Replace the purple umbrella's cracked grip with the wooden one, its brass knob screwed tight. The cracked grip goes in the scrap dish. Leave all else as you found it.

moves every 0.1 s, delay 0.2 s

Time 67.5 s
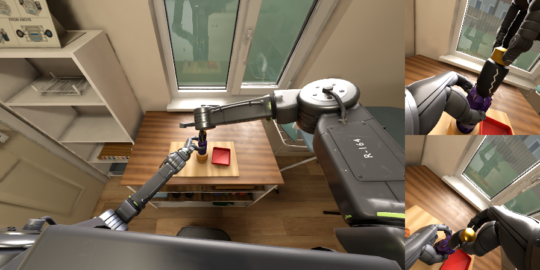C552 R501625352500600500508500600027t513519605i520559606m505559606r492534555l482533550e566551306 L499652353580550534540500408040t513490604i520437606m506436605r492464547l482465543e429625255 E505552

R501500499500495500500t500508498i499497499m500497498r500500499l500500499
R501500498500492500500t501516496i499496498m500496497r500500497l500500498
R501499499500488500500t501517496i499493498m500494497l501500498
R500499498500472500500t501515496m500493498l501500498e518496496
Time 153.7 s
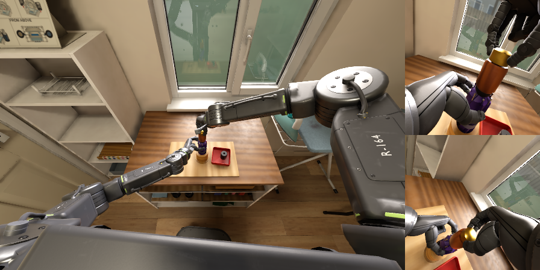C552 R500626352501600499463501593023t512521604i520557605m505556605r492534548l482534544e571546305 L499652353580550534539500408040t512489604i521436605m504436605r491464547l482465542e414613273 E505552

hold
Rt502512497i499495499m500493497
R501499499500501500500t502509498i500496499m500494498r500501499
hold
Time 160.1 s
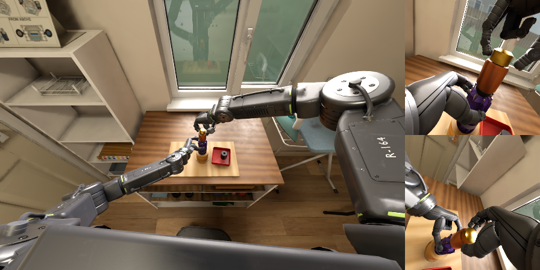C552 R501625352502600500417502556035t512515604i520562605m505564605r492534552l482533546e576547304 L499651352580550534539500408040t513490604i520437606m505437605r491464547l482465542e414613273 E505552

R501499498499431501500
R500499497499429502500r500500502l500500501
R499499497499443502500l500500501e439514507
R499499496499466501500
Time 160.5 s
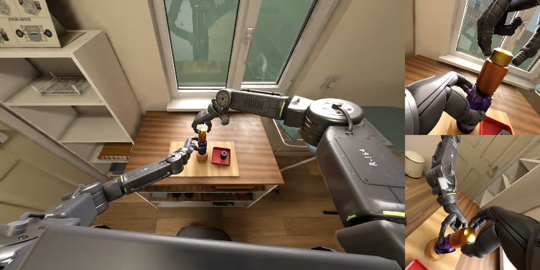C552 R501625353503600500400503496035t512515604i520563605m506564605r492534554l482532548e573563304 L499651352580550534539500408040t513490604i520437606m505437605r491464547l482465542e414613273 E505552

hold
Rl500501501
hold
hold
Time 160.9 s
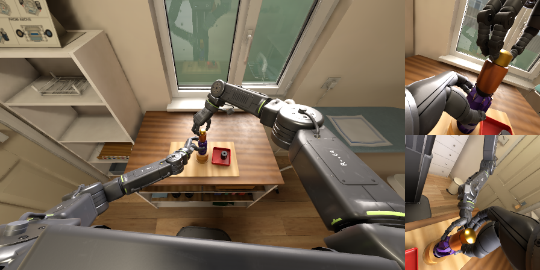C552 R501626352500600500414500448035t512515604i520563605m506564605r492534555l482532549e559567306 L499652352580550534539500408040t513490604i520437606m505437605r491464547l482465542e415613273 E505552

hold
R500499499501501500500t500501500m500498500
R500499499501502500500t500505500i500496500m500494500
hold
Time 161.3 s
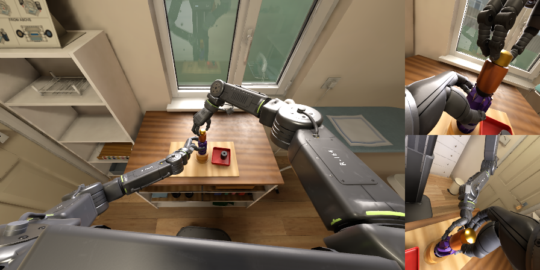C552 R501626352501600500415500448035t512515604i520563605m506564605r492534556l482533550e558567306 L499652352580550534539500408040t513490605i520437606m505437605r491464547l482465542e414613273 E505552

R501499499500503500500t500505500i500496500m500494500
R501500499500504501500t500499500i500496500m500494500
R500500498500506501500i500496500m500494500
R500500498500509500500i500496500m500499499
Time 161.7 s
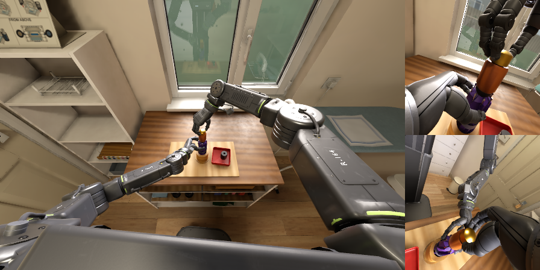C552 R501626352501600500413501450026t512519605i520558605m506557606r492534556l482533550e559567306 L499652352580550534539500408040t513490605i520437606m505437605r491464547l482465542e414613273 E505552

R501499498500514500500i500496500
R502499499500532500500t501501500i500496500e534494496
R501499499501550500500t501506499i499499499m500496499l500500499
R502499499501562500500t501512498i499497499m499493499r500500498l500500498e545473494 Lt502468491
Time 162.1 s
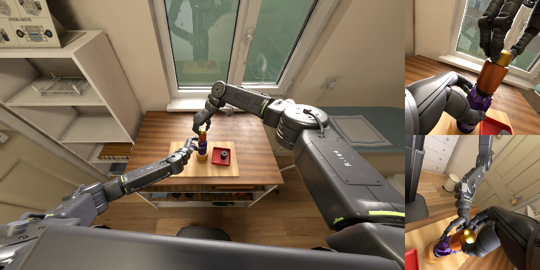C552 R500626352501600500409501458026t512516605i520555605m506555605r492534556l482533550e562567306 L499652352580550534539500408040t513490605i520437606m505437605r491464547l482465542e414613273 E505552

R501499498501565501500t502516496i498495498m499491497e529453497
R500498498501559502500i499494498m499491497r500500497l501500498
R500498497501550503500t501514497l501501498e490441502
R500499497500543502500r500500498e490465501
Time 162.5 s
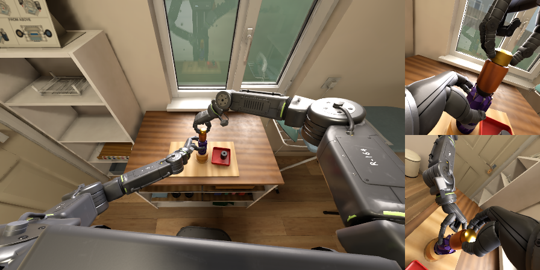C552 R500626353503600501402503519022t513519604i520554605m505555605r492534554l482533549e575559304 L499651353580550534539500408040t513489604i520436606m505437605r491464547l482465542e414613273 E505552

R500499497499544502500t500513497r500500498l500500498e500499500
R500499498500553501500
R501498500501563501500r500500498l500500498
R501498501502570501500e476521507
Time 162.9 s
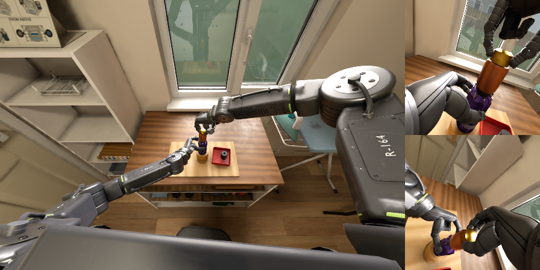C552 R501626352501600499431501572022t512520604i520554605m505555605r492534551l482534546e575547304 L499652352580550534539500408040t512490604i520437606m505437605r491464547l482465542e415613273 E505552

R500498501502564501500i499495499m500490496r500500498l500501498
R499498499502543500500
hold
R501498498r500501499l500501499
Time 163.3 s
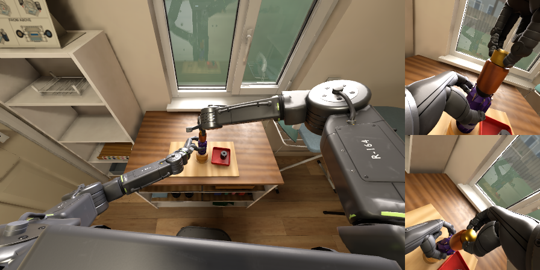C552 R500626353500600500490500600022t512520604i520554605m505555605r492534550l482534544e569552306 L499652352580550534539500408040t512490604i520437605m505437605r491464547l482465542e414613273 E505552

Rt500509498i499496499m500492497r500501499
Rt500508498i499497499
Rr500501499
hold
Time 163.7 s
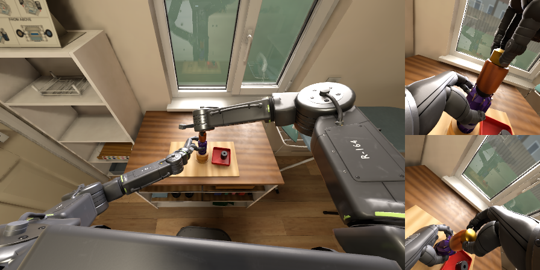C552 R500626352500600501508499600022t512519604i520554605m505555606r492535548l482535543e566553306 L499651352580550534539500408040t512489604i520437605m505437605r491464547l482465542e414613273 E505552

R500499499500498500500t500506499i500498499m500495498
R501499499500493500500t500501500i500499500m500499500
R501499499499481500500t500499500i500501500m500501500r500499501
R501499499499461500500t500499500i500502500m500502500e523492495
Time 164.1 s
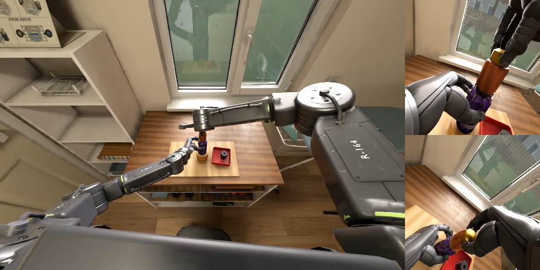C552 R500626353501600501507499600023t512519604i520554605m505555606r492536547l482535543e566553306 L499652352580550534539500408040t512489604i520437605m505437605r491464547l482465542e414613273 E505552

R501499499499445500500t499498500i500502500m500502500
R502499498499439500500t500497500i500503500m500503500e522482494
R502499498500441500500t500496500i500506500m500507500r500500502l500499502
R501498499500446501500t500498500i500506500
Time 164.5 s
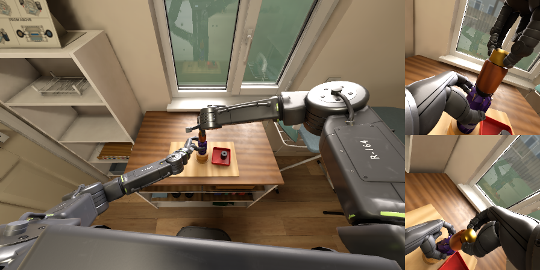C552 R500626353501600500472501596027t512517604i520556605m505557606r492535548l482535543e572552305 L499652353580550534539500408040t512489604i520437605m505437605r491464547l482465542e414613273 E505552

R499498501501451501500t501500500m500503499r500499505l500498504
R499497502501455502500l500499503
R500499501500452501500r500500502l500500503
R502499499500443501500t500501500r500500503l501499503
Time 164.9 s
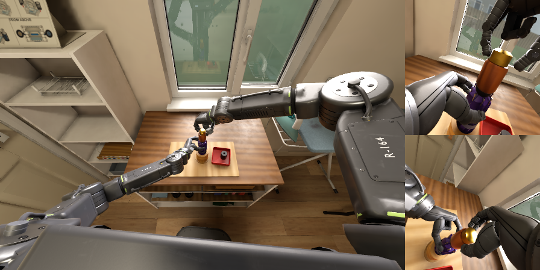C552 R500626353502600500416502554036t512514604i520563605m505563605r492534552l482534546e576550304 L499652352580550534539500408040t513489604i520436606m505437605r491464547l482465542e414613273 E505552

R501500498499434501500
R500500497499429501500l500500501
R499499497500437501500l500500501
R498499496500459501500
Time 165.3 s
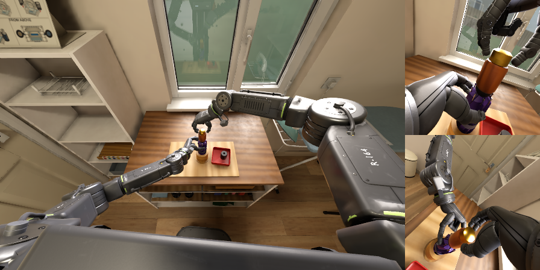C552 R501626353502600500400502503035t513515604i520563605m505563605r492534555l482533549e573563304 L499652353580550534539500408040t512489604i520436606m505437605r491464547l482465542e414613273 E505552

hold
R501499498
hold
hold
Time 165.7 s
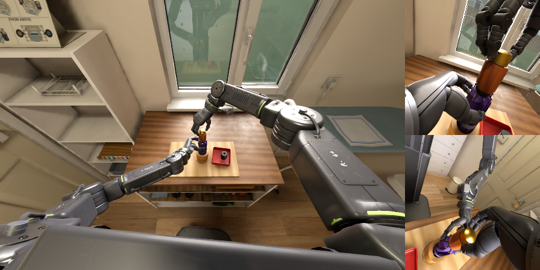C552 R500626352500600500414500449035t513515604i520563605m505563605r492534555l482533550e559568306 L499652352580550534539500408040t513489604i520436606m505437605r491464547l482465542e415613273 E505552

hold
hold
Rt500505500i500496500m500496500
R501499498
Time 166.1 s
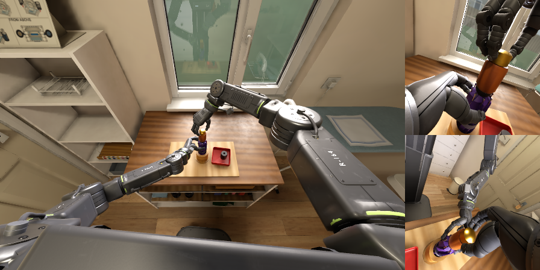C552 R500626353500600500414500449035t513515604i520563605m505563605r492534555l482533550e558568306 L499652352580550534539500408040t513489604i520436606m505437605r491464547l482465542e414613273 E505552

R501499498500501500500i500496500m500496500
R501499498500502501500t500499500i500496500m500496500
R501499498500504501500t500499500i500496500m500496500e505496500
R501499498500506500500i500496500m500496500e506497500
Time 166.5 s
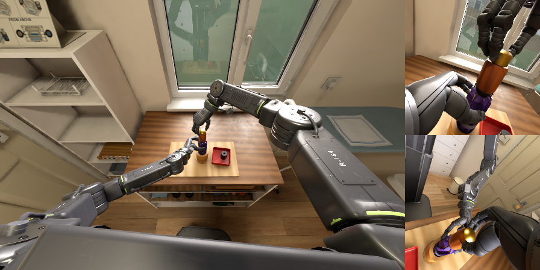C552 R500626353500600500414501449027t513519604i520559605m505559605r492534555l482533550e558568306 L499652352580550534539500408040t513489604i520437605m505437605r491464547l482465542e414613273 E505552

R501499498500509500500i500501500m500496500
R501499498500515500500t500502500i500499500m499500500
R501500499500532500500t501508498i499497499m500499499r500500499l500500499
R501500499500550500500t501510498i499496499m500497498r500500497l501500498e546487493
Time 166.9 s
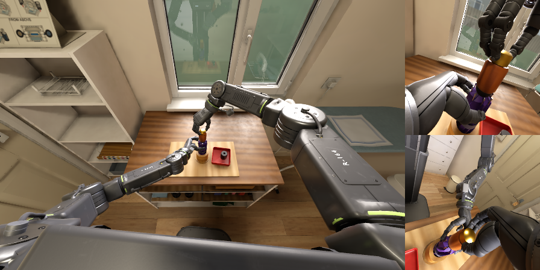C552 R500626352500600500411500454026t512517605i520556605m505555605r492534555l482533550e561567306 L499652352580550534539500408040t513489604i520437606m505437605r491464547l482465542e414613273 E505552

R501499499500561500500t501507499
R501498498501565501500t502508499i499495499m500496499l501500498e532455496
R500498498501559502500t502510498i499494499m500495499r500500498l500500498e507442501
R500499497501551502500t502511498r500500498l500500498e492441502
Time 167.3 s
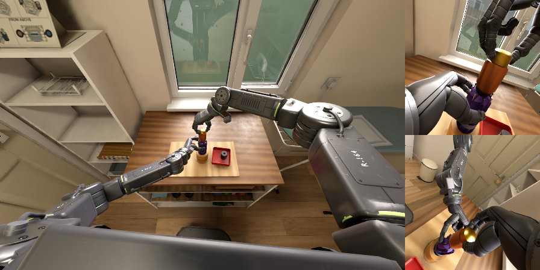C552 R500626353502600500400502500023t512520604i520556605m505555604r492534553l483533549e573563304 L499652352580550534539500408040t513489604i520436606m505437605r491464547l482465542e414613273 E505552

R500499496499544502500t502513497i499493498m500494498r500500498l500500498e491464501
R500500496499546501500t502514497r500500498l500500498e499497500
R500499498500555501500r500500498e498519502
R501499501501565501500r500500498l500501498
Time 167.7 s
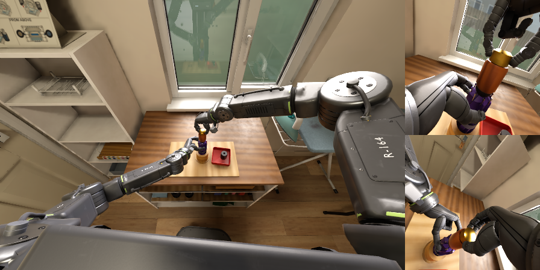C552 R501626353501600500419501559022t512520604i520555605m505555605r492533551l482533546e574545304 L499652352580550534539500408040t512489604i520437605m505437605r491464547l482465542e414613273 E505552

R501499502502570501500r499501498e474521508
R500498501502562501500
R499498499502540500500
hold
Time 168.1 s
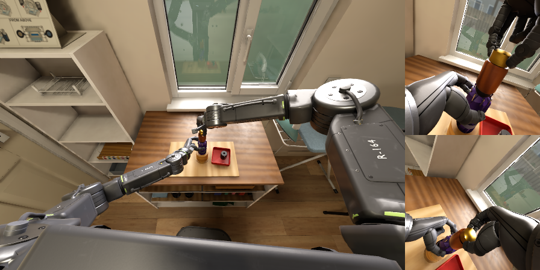C552 R500626352500600499473501596022t511521604i520555605m505555605r492534549l482534544e572551305 L499652353580550534539500408040t512489604i520437605m505437605r491464547l482465542e414613273 E505552

hold
R502499499500502500500t504513497r500501499l500501499
hold
R501498499500500500500t504511497i499494498m499495498
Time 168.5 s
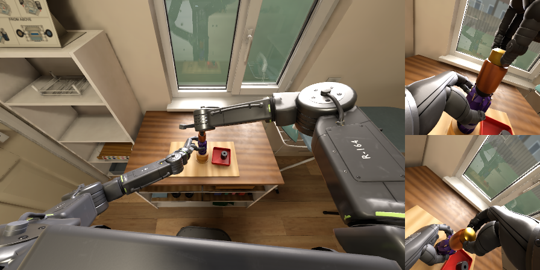C552 R501626352500600501507499600022t511521604i520555605m505555605r491534548l482534544e567553306 L499652352580550534539500408040t512489604i520437605m505437605r491464547l482465542e414613273 E505552

R500498499500495500500t501504499i500498499m500498499
R500498498500487500500t499500500i500501500m500501500r500499501l500499501
R501499499500469500500t499499500i500501500
R501499498500451500500t499498500i500502500m500502500e526491494
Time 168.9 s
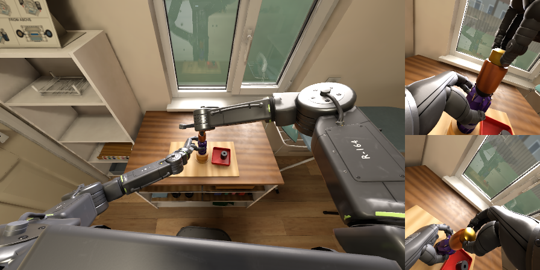C552 R501626352500600500507500600022t512520604i520556605m505555605r491535547l482535543e567553306 L499652352580550534539500408040t512489604i520436605m505437605r491464547l482465542e414613273 E505552

R502500498499441500500t499498500i500502500m500502500
R502500497499439500500t500496500i500505500m500506500
R502499499500443500500t501497500m500506500r500500502l500500502
R500498500501449501500m500504500r500501504l501499503
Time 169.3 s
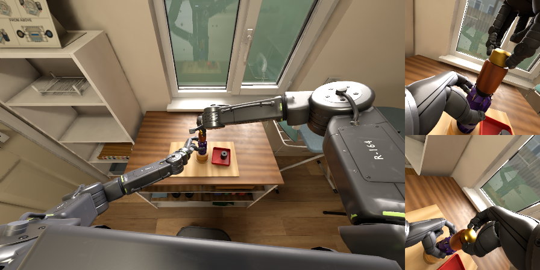C552 R500627352501600500462501592027t511518604i520558605m505558605r492534548l482534544e574551305 L499652352580550534539500408040t512489604i520437605m505437605r491464547l482465542e414613273 E505552

R500497502501454502500t501500500i500502500r500500504
R500498501500455501500l501499503
R501500499500447501500r500500502
R501500498500437501500r500500502
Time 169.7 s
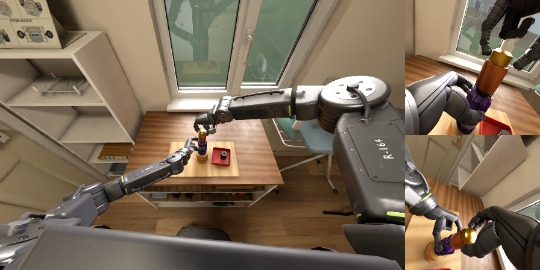C552 R500626352501600500415501553035t512515604i520562605m505563605r492534552l482533546e576550304 L499652352580550534539500408040t512489604i520437605m505437605r491464547l482465542e415613273 E505552

R500500497500430502500l500500501
R499499497500431502500r500500502l500500501
R499499497500450501500l500500501
R499498497500473500500
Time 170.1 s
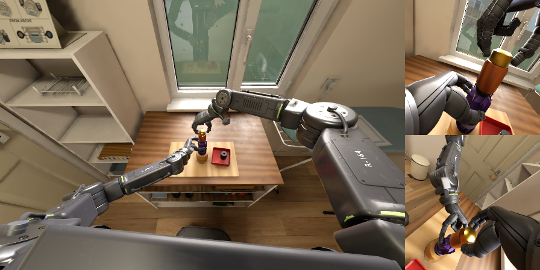C552 R501627353501600500402501479035t512515604i520563605m505563605r492534554l482532549e566567305 L499652352580550534539500408040t512489604i520437605m505437605r491464547l482465542e414613273 E505552

hold
hold
Li498517496m501515495
hold
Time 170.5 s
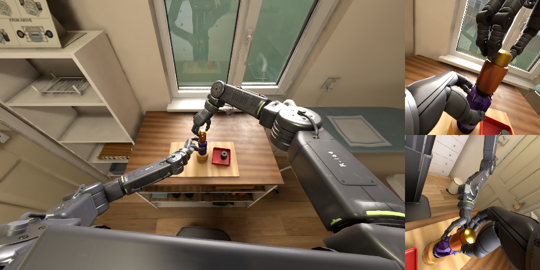C552 R500626352500600500414500448035t512515604i520563605m505563605r492534555l482532550e559568306 L499652352580550534539500408040t513489604i520437605m505437605r491464547l482465542e415613273 E505552

R501500499500500500500
Rt500503500i500498500m500497500
R501500498t500505500i500495500m500495500
R501500498500501500500t500505500m500495500
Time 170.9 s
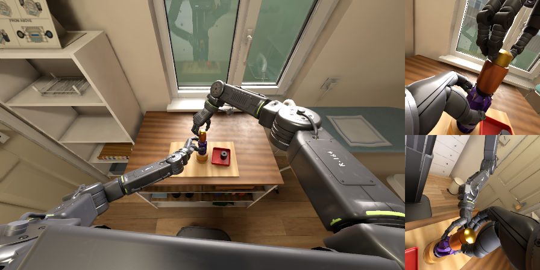C552 R500626352500600500414500448035t512515604i520563605m505563605r492534555l482532550e558568306 L499652352580550534539500408040t513489604i520437605m506437605r491464547l482465542e414613273 E505552

R501500498500502500500t500504500i500496500m500495500
R501499498500503500500t500499500i500496500m500495500
R501499498500504500500i500496500m500495500
R501499498500505500500i500495500m500500499
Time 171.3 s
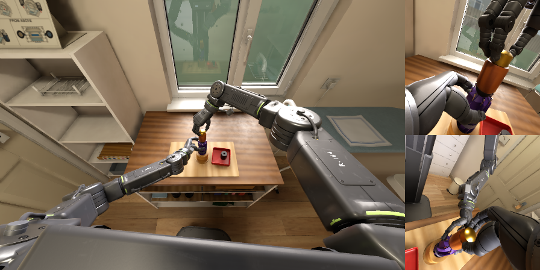C552 R501627352500600500414500449026t512519605i520558605m505558605r492534555l482532550e558568306 L499652352580550534539500408040t513490604i520437605m506437605r491464547l482465542e414613273 E505552

R501500498500508500500t501502500i499500500m500499500e509497500
R500500498500515500500t501509499i500499500m500497499
R501499499501532500500t501513497i499496498m500494498r500500497l500500498
R501499499501550500500l501500498e546487494
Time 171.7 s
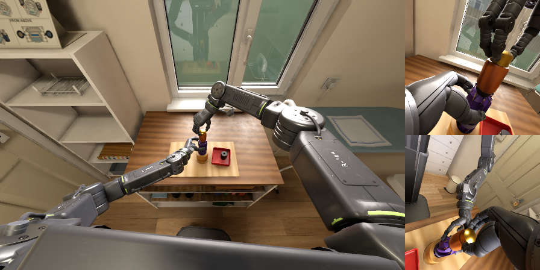C552 R500626352500600500411500454026t512517605i520555606m505556605r492534555l482532550e560568306 L499652352580550534539500408040t513489604i520437605m506437605r491464547l482465542e415613273 E505552

R502499499501562500500t501512497i499494498m500492497
R501498498501565501500t502514497i499493499m499491497r500500498l501501498e530457497
R500498498501559502500t502515496r500500498e507443501
R500499497500551502500r500500498l500500498e492442502
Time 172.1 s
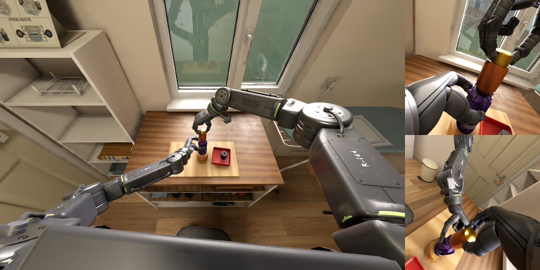C552 R501626352502600500400502500023t512520604i520555605m506555605r492534553l483532548e573563304 L499652352580550534539500408040t513489604i520436606m506437605r491464547l482465542e414613273 E505552

R500499497499544502500t501516496r500500498l500500498e490466502
R500500497499546501500r500500498e499498500
R500499498500555501500
R501499500501565501500i499493498r500501498l500501499
